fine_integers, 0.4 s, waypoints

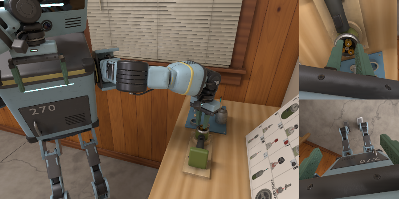R 299 2 370, 0 0 -100, 0 -100 0, 110. L 375 551 109, 0 0 -100, -95 -31 0, 23. Base. Camera 930 73 615, -80 35 -48, 40 92 -1
29901,183,37043,31402,21,36,11000,37515,55126,10901,25356,-18482,15,2335,0,0,0

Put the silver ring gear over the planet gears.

29883,205,37044,31401,21,39,11000,29983,58968,10871,25310,-18550,4,5200,-13,9,1
